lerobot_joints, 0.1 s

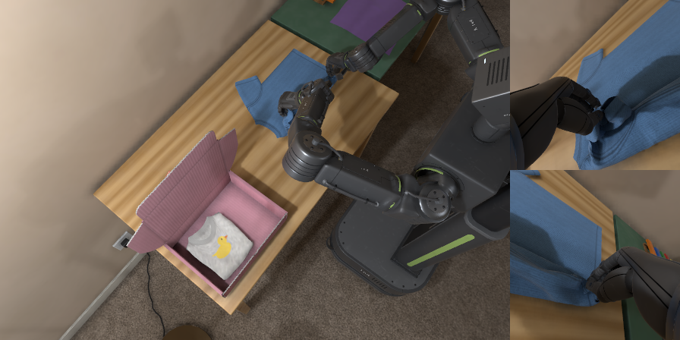R joints 108 37 -123 114 -124 71 -73, 532 -153 26, 0 0 -100, 94 -34 0, 0, tips 16 42 101, 17 49 106, 4 44 105, -10 41 103, -23 42 92. L joints 110 24 -122 104 62 -62 96, 560 69 42, -1 1 -100, -100 -9 1, 0, tips 16 -42 100, 19 -52 106, 4 -45 103, -10 -44 102, -24 -45 92. Torso joints 560. Base. Camera 194 657 1116, 27 -29 -92, -78 -62 -4
{"right_j1.pos": 108.3, "right_j2.pos": 36.5, "right_j3.pos": -123.0, "right_j4.pos": 113.7, "right_j5.pos": -124.2, "right_j6.pos": 70.7, "right_j7.pos": -72.7, "right_grip.pos": 0, "right_thumb_x.pos": 16.3, "right_thumb_y.pos": 41.7, "right_thumb_z.pos": 101.4, "right_index_x.pos": 17.2, "right_index_y.pos": 49.3, "right_index_z.pos": 105.8, "right_middle_x.pos": 4.2, "right_middle_y.pos": 44.3, "right_middle_z.pos": 104.6, "right_ring_x.pos": -10.2, "right_ring_y.pos": 40.9, "right_ring_z.pos": 102.6, "right_little_x.pos": -23.3, "right_little_y.pos": 42.4, "right_little_z.pos": 91.8, "left_j1.pos": 109.8, "left_j2.pos": 24.3, "left_j3.pos": -121.8, "left_j4.pos": 103.7, "left_j5.pos": 62.1, "left_j6.pos": -61.6, "left_j7.pos": 95.8, "left_grip.pos": 0, "left_thumb_x.pos": 15.7, "left_thumb_y.pos": -42.2, "left_thumb_z.pos": 99.6, "left_index_x.pos": 19.4, "left_index_y.pos": -51.9, "left_index_z.pos": 105.6, "left_middle_x.pos": 4.4, "left_middle_y.pos": -45.3, "left_middle_z.pos": 103.5, "left_ring_x.pos": -10.1, "left_ring_y.pos": -43.7, "left_ring_z.pos": 102.2, "left_little_x.pos": -23.5, "left_little_y.pos": -45.0, "left_little_z.pos": 92.1, "t1.pos": 559.6, "forward.pos": 0.0, "left.pos": 0.0, "turn_left.pos": 0.0}

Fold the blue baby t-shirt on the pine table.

{"right_j1.pos": 107.9, "right_j2.pos": 34.9, "right_j3.pos": -123.0, "right_j4.pos": 112.0, "right_j5.pos": -123.1, "right_j6.pos": 72.1, "right_j7.pos": -70.0, "right_grip.pos": 0, "right_thumb_x.pos": 19.1, "right_thumb_y.pos": 70.5, "right_thumb_z.pos": 80.3, "right_index_x.pos": 16.4, "right_index_y.pos": 24.7, "right_index_z.pos": 93.5, "right_middle_x.pos": 4.2, "right_middle_y.pos": 34.3, "right_middle_z.pos": 98.6, "right_ring_x.pos": -10.2, "right_ring_y.pos": 40.9, "right_ring_z.pos": 102.6, "right_little_x.pos": -23.2, "right_little_y.pos": 42.4, "right_little_z.pos": 91.8, "left_j1.pos": 107.8, "left_j2.pos": 22.7, "left_j3.pos": -122.3, "left_j4.pos": 100.1, "left_j5.pos": 61.2, "left_j6.pos": -61.0, "left_j7.pos": 96.4, "left_grip.pos": 0, "left_thumb_x.pos": 18.0, "left_thumb_y.pos": -66.5, "left_thumb_z.pos": 82.6, "left_index_x.pos": 16.0, "left_index_y.pos": -27.5, "left_index_z.pos": 94.2, "left_middle_x.pos": 4.3, "left_middle_y.pos": -38.1, "left_middle_z.pos": 99.5, "left_ring_x.pos": -10.1, "left_ring_y.pos": -43.6, "left_ring_z.pos": 102.2, "left_little_x.pos": -23.5, "left_little_y.pos": -45.4, "left_little_z.pos": 92.1, "t1.pos": 560.3, "forward.pos": 0.0, "left.pos": 0.1, "turn_left.pos": 0.0}
